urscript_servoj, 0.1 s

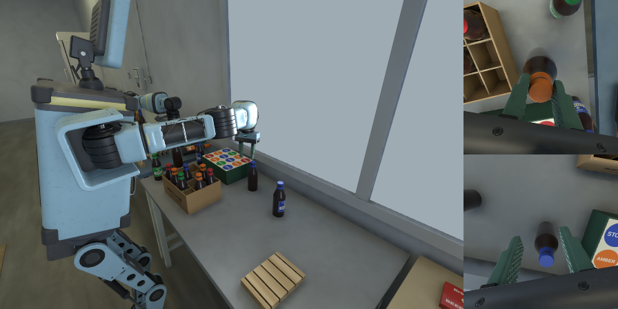R joints 108 14 -103 52 101 -88 13, 600 -153 989, -9 -6 -99, -42 91 -1, 47. L joints 99 52 -86 116 90 -95 40, 401 242 1005, -9 3 -100, 41 91 -1, 28. Torso joints 487. Base. Camera -25 -883 1444, 54 73 -42, 80 -60 -3
servoj([1.8769, 0.2425, -1.8060, 0.9161, 1.7562, -1.5285, 0.2184]) # right
rq_move(145) # right
servoj([1.7365, 0.9130, -1.5071, 2.0243, 1.5789, -1.6552, 0.6908]) # left
rq_move(189) # left
set_torso([0.487])
set_base([0.000, 0.000, 0.0000])

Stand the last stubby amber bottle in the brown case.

servoj([1.8700, 0.2405, -1.8074, 0.9109, 1.7564, -1.5261, 0.2149]) # right
servoj([1.8113, 0.8500, -1.4841, 2.0463, 1.6658, -1.7040, 0.7809]) # left
rq_move(252) # left
set_torso([0.488])
set_base([0.000, 0.000, -0.0001])
